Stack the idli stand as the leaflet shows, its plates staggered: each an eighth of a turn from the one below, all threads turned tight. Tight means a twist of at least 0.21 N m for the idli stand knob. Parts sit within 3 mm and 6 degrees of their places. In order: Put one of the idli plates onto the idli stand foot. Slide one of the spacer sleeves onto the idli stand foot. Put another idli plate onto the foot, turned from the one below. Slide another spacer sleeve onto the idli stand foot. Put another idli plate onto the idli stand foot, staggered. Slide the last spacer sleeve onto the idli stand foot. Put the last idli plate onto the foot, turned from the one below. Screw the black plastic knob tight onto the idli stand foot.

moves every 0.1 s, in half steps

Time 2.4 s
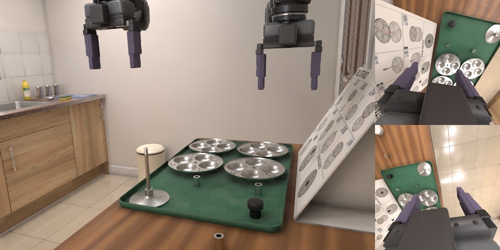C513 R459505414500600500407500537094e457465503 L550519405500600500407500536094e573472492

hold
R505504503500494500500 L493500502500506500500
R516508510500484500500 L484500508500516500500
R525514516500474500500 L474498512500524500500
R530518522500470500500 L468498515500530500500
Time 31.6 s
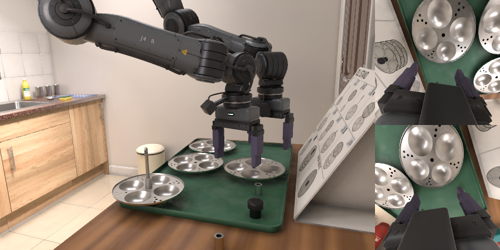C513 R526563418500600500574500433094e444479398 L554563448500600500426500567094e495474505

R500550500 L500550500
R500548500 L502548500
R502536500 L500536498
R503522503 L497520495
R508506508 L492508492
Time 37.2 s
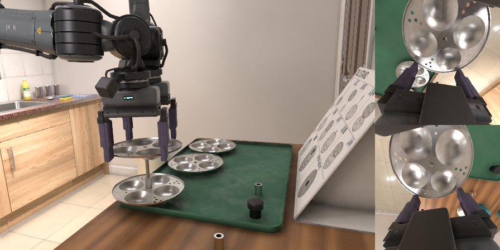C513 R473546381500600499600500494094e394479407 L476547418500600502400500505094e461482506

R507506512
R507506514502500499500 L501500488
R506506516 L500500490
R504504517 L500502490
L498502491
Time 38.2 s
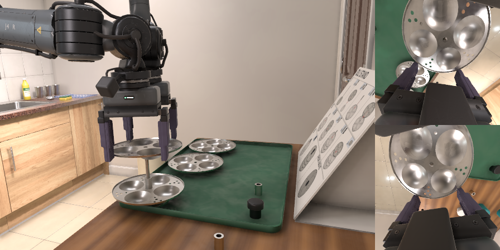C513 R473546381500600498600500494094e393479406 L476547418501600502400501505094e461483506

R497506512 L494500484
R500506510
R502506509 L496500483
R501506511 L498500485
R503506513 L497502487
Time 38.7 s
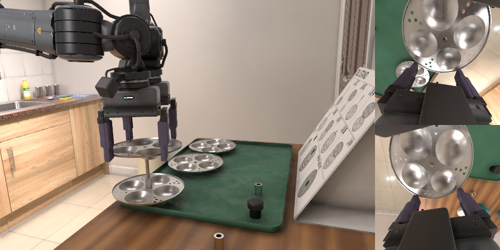C513 R473546381500600499600500494094e393479406 L476547418501600502400501505094e461482506

hold
L497502487
L497502487496502501500
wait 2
R500506510 L496502483
R501506506 L495500480
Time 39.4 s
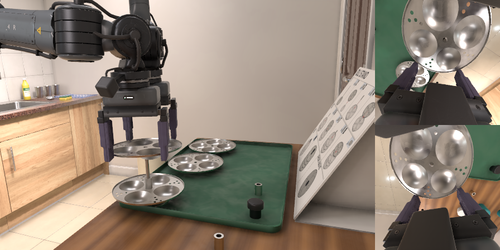C513 R473546381500600499600500494094e393479406 L476547418501600503400500505094e461482506

R502506507 L497500481
R506504508 L500500482
R508504510 L502500484
R509504515 L503500486
R506506518 L502500492
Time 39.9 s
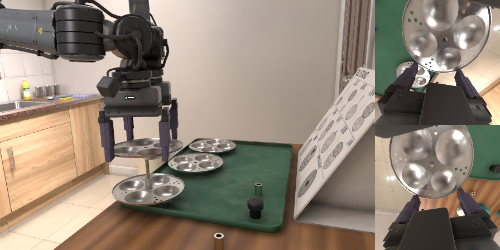C513 R474546381499600498600501494094e394480406 L476547418500600502400500505094e461482505

R505506520 L501500494
R503506521 L497500495
R499504522 L493500494
R495504519 L491500494
R494506517 L490500489
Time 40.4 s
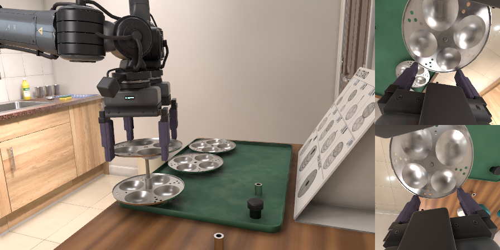C513 R473547382499600498600500494094e393479405 L476548419500600502400500505094e461483507

R497504512 L491498485
R498500508 L492494482
R499500506 L493494480
R501502504 L495494478
R503502505 L499494479
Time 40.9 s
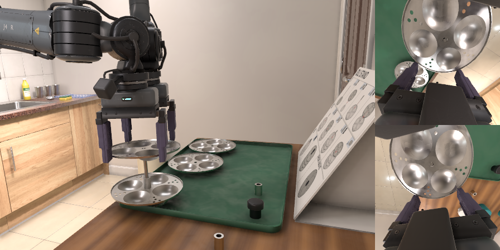C513 R472547381500600499600500494094e392479405 L475548418501600503400500505094e461482506

R506500508 L501494480
R507502512 L501494486
R506502516 L500494490
R504502516 L499494489
hold
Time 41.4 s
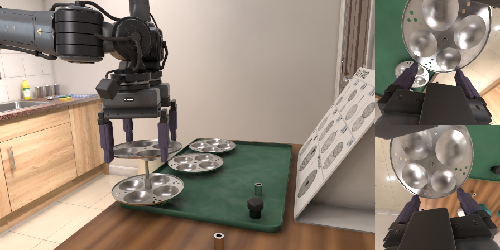C513 R473547381499600499600500494094e393479405 L476548419500600503400500505094e462482506

hold
R503526511 L498518485
R503550511 L498544485
R502558509 L496552483
R503558511 L498550485
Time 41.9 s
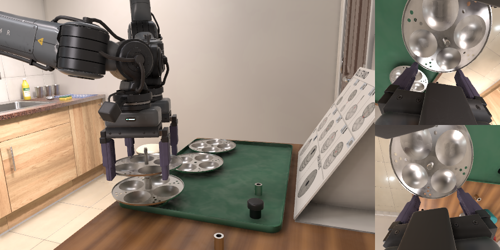C513 R473558381500600499600500494094e391479393 L476558419500600503400500505094e463482505

R503546511 L498540485
R502530509 L498524485
R501516504 L498508491
R500506498 L499498498
R500500490 L499498504
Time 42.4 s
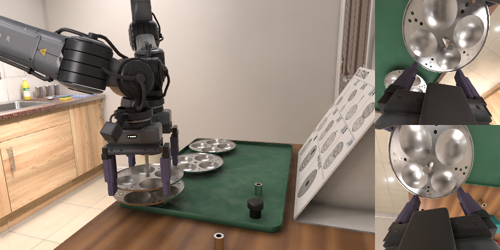C513 R473563381500600500600500494094e392478386 L476563419500600501400500505094e464482504

R499498485 L500500510
R499500489 L500500508
hold
hold
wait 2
L501500502
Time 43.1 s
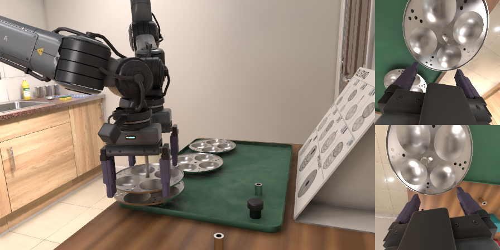C513 R473563379500600500600500494094e392478386 L476563420500600500400500506094e463482506

hold
hold
hold
R506476493500502500460e505506530 L509484521500502500500
R515454481500506500460 L522470543500506500500
R529462464500510500460 L534472564500508500500
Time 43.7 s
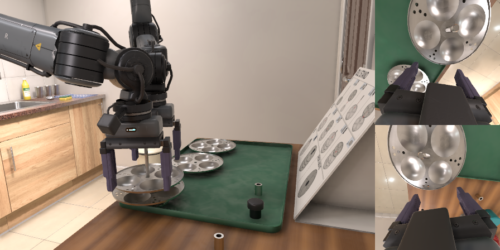C513 R474558377500600500600500492094e394479392 L478560425500600500400500508094e463483511

R544480439500514500500 L541478574500508500500
R551494428500518500460 L544480579500510500500
R553504429500520502467 L543482583500510500500
R551510428500520502500 L541482582500510500500
R551512428500518500500 L544482581500510500500
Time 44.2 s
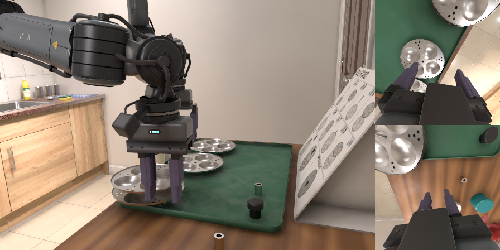C513 R488557359500600500597500476034e412482390 L490554447500600499401500517094e456482529

R548516430498516500500 L544482581502510500500
R544522437498516500500 L542482580502510499500
R531530456500512500500 L542482580500510498500
R518534478500506500500 L544480581500510500500
R506522491 L544480581500510500500
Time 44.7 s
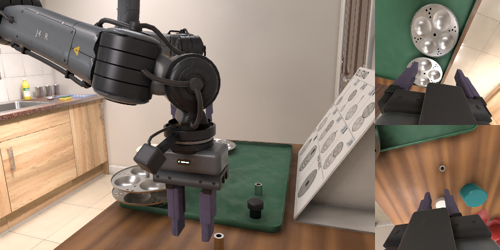C513 R499564345499600501593501464034e424480378 L502548470500600499404500527094e443480534

R499506496 L542482578502510500500
L541482578502508500500
L540482574500508500500
L533486560500508500500
L524490543
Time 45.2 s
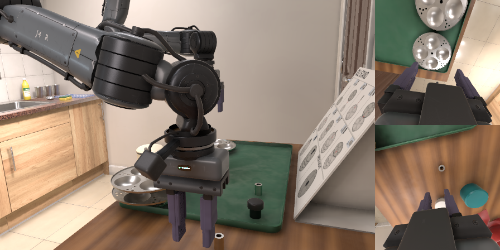C513 R498565344500600500593500464034e424480377 L512544491500600499406500535094e433479522

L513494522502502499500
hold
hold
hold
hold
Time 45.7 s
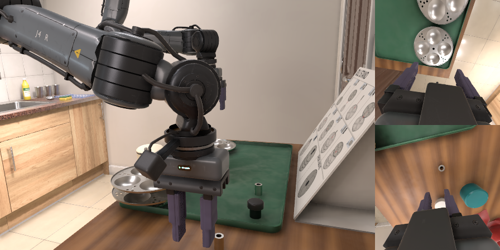C513 R498565344500600500593500464034e424480377 L514543494500600500407500536094e433479521

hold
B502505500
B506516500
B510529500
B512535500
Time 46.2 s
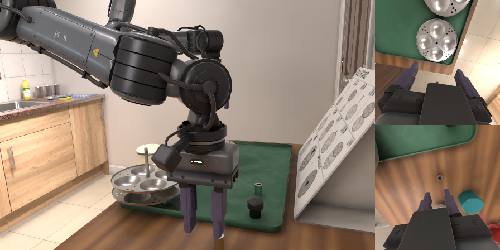C513 R504565352500600500593500464034e429480383 L520543501500600500407500536094e438479527

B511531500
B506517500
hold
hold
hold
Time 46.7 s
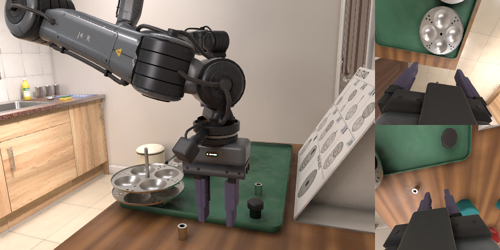C513 R508565356500600500593500464034e434480390 L523543506500600500407500536094e443479534

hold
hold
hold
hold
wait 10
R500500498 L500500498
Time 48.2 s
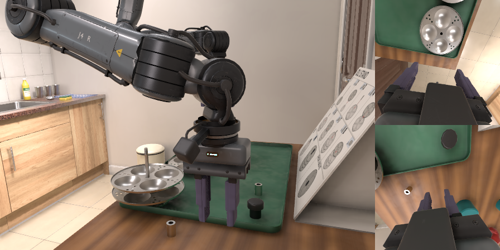C513 R508565357500600500593500464034e434480390 L524543506500600500407500536094e443479534

hold
hold
hold
R474500514
R448500528
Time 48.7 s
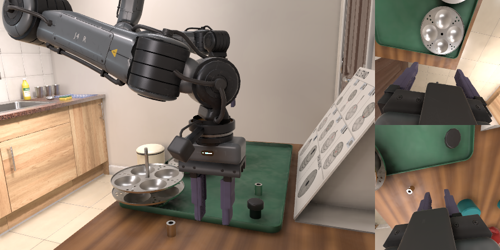C513 R505565358500600500593500464034e432480391 L524543506500600500407500536094e443479534

R429502538 L498500501
R427500538
R437500532
R454500526
R478500513
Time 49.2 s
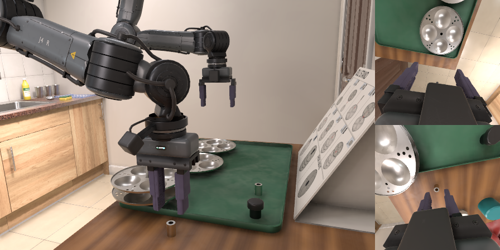C513 R488565367500600500593500464034e415481398 L524543506500600500407500536094e443479534

hold
R500500500
R500500500
hold
hold
R502524500
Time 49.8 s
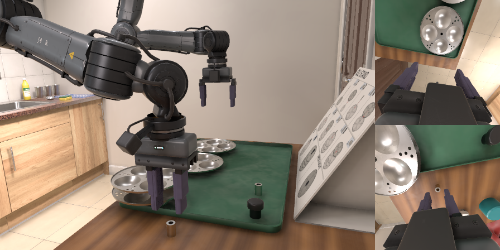C513 R488565367500600500593500464034e414481399 L524543506500600500407500536094e443479534

R500546502
R498544501
R498532500
R500518500
hold
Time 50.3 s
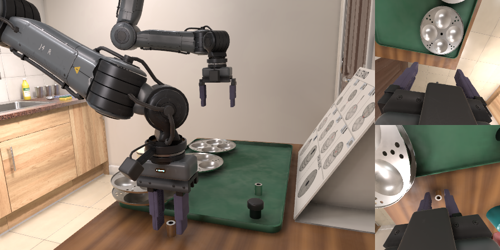C513 R488575367499600500593501464034e415480394 L524543506500600500407500536094e443479534

hold
R500498500500500500466
hold
R500500500
hold
hold
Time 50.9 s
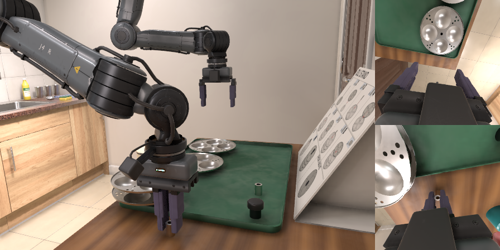C513 R488574367500600500593500464015e415480394 L524543506500600500407500536094e443479534

hold
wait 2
R495476511
R490450524e476504539
R485434535e473504559
R484426541
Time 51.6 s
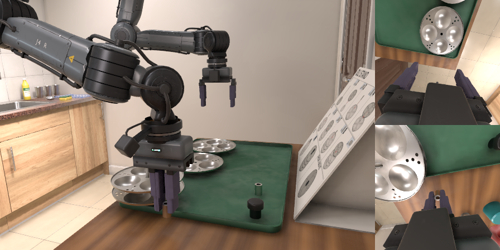C513 R486565372500600500593500464015e410481402 L524543506500600500407500536094e443479534

R483420543
R481420545
R477426552
R475436558
R471454567
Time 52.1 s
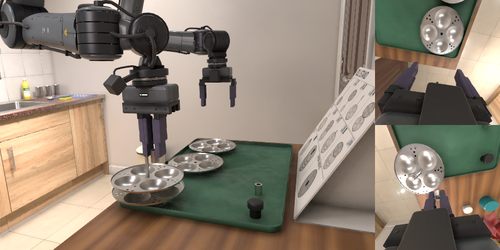C513 R480544386500600500593500464015e408480427 L524543506500600500407500536094e444479534

R470474571
R473490561
R480498547
R489500526
hold
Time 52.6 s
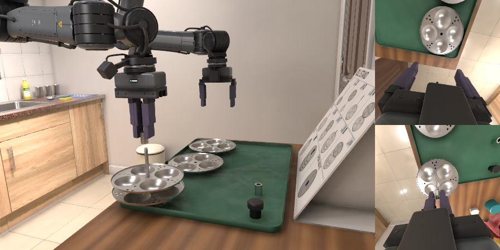C513 R474541400499600500593501464015e396475428 L524543506500600500407500536094e443479534

hold
hold
R500500500
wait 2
R502508500
R502516500
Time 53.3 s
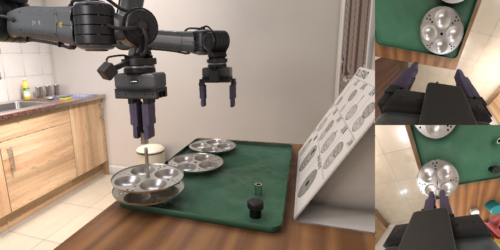C513 R474541400499600500593501464015e396476427 L524543506500600500407500536094e443479534

R500516500
R500514500
hold
hold
R500500502
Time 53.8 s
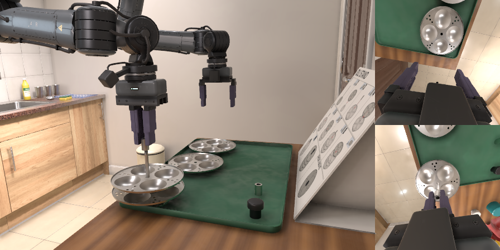C513 R474544400499600500593501464015e394476422 L524543506500600500407500536094e443479534

hold
R500504500
R500524500
R500546500
R498556500
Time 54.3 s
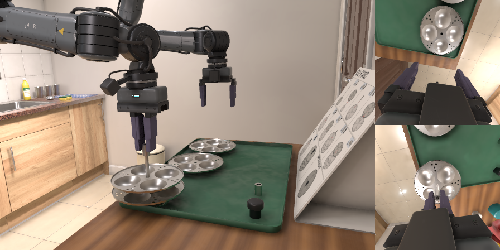C513 R474549400499600500593501464015e393476413 L524543506500600500407500536094e443479534

R500558502
R500544502
R498528501500500498517
R498514501
hold
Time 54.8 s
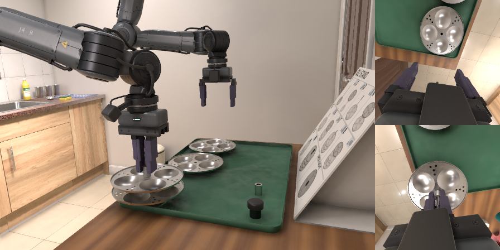C513 R474560400500600500593500464020e393474399 L524543506500600500407500536094e443479534

hold
hold
hold
R502468500500500500540 L500524500
R505438505500500500540 L500552498
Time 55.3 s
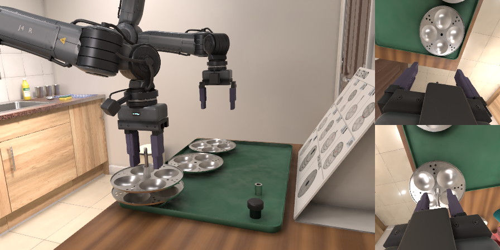C513 R475555400500600500593500464053e392475402 L524547505500600500407500536094e445479536

R511432523501500502540 L501566502
R521440540500500502534 L501568502
R534472562 L501560502
R543506577500500500500 L499546498
R543522583 L500524498
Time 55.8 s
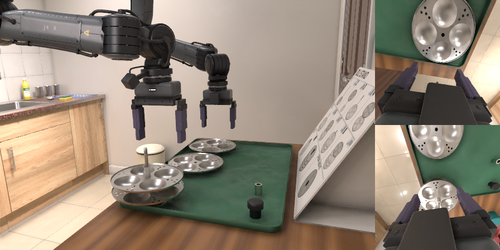C513 R483547416500600500593500464094e397478411 L524563506500600501407500536094e455479552

R544526587
R544526587
R544526587
R544526587
R544524587
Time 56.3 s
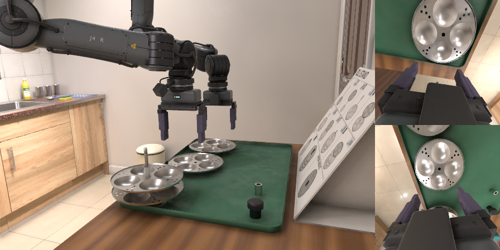C513 R495555440500600500593500464094e415482402 L524563506500600500407500536094e456479552

R544524587
R545524585
R543524583
R542522580
R533518566
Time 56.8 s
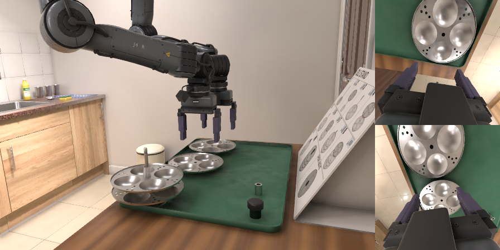C513 R507561464500600500593500464094e437483410 L524563506500600500407500536094e456479552

R523512547
R511506523500500500500
hold
R500500500
hold
hold
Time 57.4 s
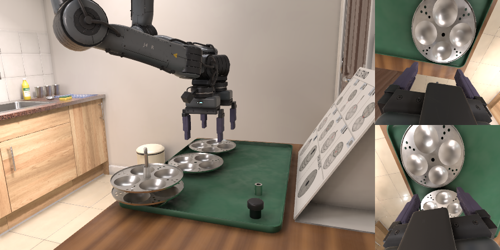C513 R509563468500600500593500464094e443482414 L524563506500600500407500536094e456479552

R500526500 L500524498
R500550498 L500548498
R502548499 L501550502
R501536502 L500538500
R501520504 L497522495
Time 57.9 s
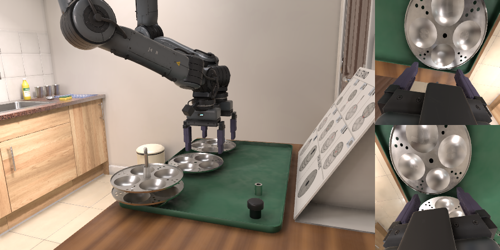C513 R509573468500600500593500464094e447481415 L524573506500600500407500536094e462479555

R503506511 L497506489
R505500514 L495500486
R505500514 L495498486
R501500513
R499498512
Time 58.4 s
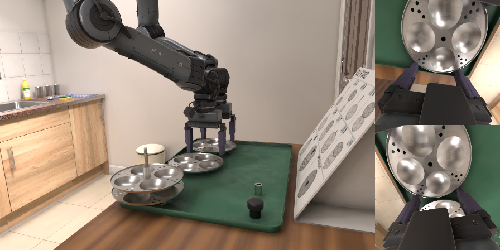C513 R510574469500600499593500463094e449480417 L523574505500600502407500536094e462479555

hold
hold
R497470505 L497470481
R493442496 L491442471
R483436477504498499500 L484436449496502501500
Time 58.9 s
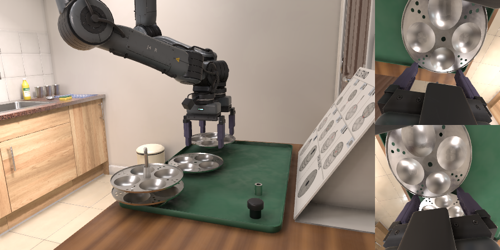C513 R509566467500600498593500462094e445481415 L522566502500600502407499536094e459479554

R473440458504500499500 L476442430496504501500
R466446444504502501500 L469448416496504499500
R465454440 L468456412496504499500
R466458438504500499500 L469458410496504501500
R464458436504502499500 L467458407494504501500
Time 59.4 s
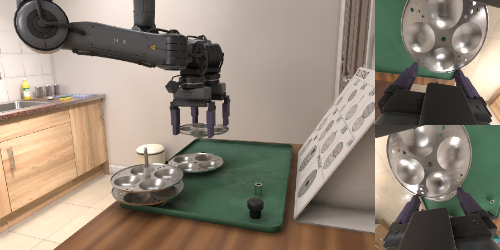C513 R500553448499600499591500458094e426483407 L514553482500600503409499541094e458480548

R464460436504502499500 L467458407494504501500
R466460438502502499500 L467458409496504501500
R466458438502502499500 L467456407496504499500
R466460438504502499500 L467458409494504501500
R464464436 L465462407494504501500
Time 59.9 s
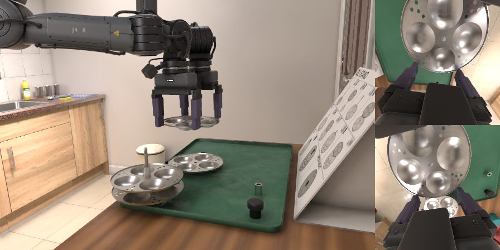C513 R490542427500600499589500454094e406480410 L506543461500600503411499545094e462482538

R465470434504502499500 L464466405494504501500
R463480431502502500500 L464474403494504501500
R461488431502502500500 L462484402494504501500
R462494429504502499500 L463492400494506501500
R463500433504502499500 L464496405
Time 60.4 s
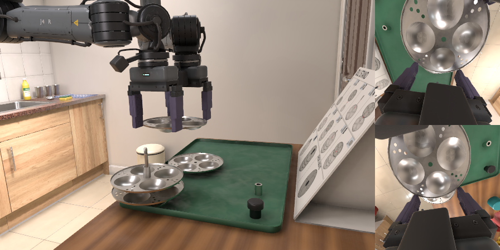C513 R479538405500600499586500450094e396476423 L497539438500600503413499549094e469483522

R470508447 L469502418494504501500
R480514464502500500500 L477506437
R491510487 L485502461
R499504504 L493496478
L497496487494500501500
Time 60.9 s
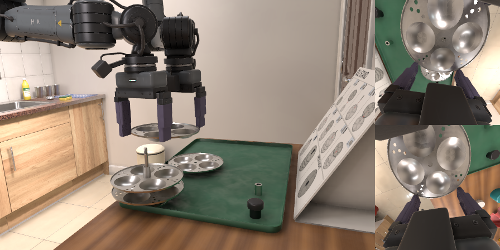C513 R475540396499600499585500448094e395475428 L494541429501600503414499551094e472482514

hold
hold
L495494486
B500499500
B497491500
B492477500
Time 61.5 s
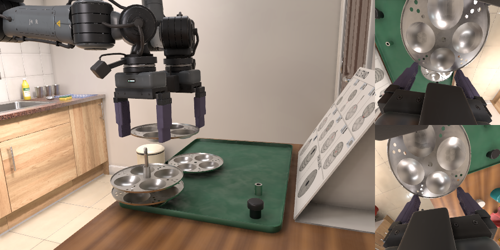C513 R474540395499600499585500448094e394475426 L493541427501600503414499551094e472482513

B488467499
B488466499
B491475500
B496489500
hold
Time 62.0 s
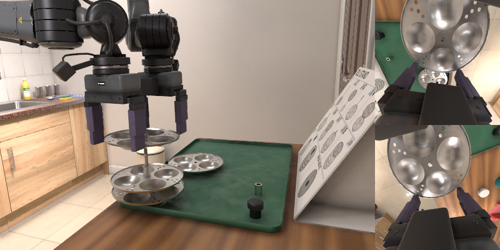C513 R464540383499600498585500448094e384475414 L483541415501600503414499551094e462482501

hold
hold
hold
hold
L497496487
R503508513 L497502489
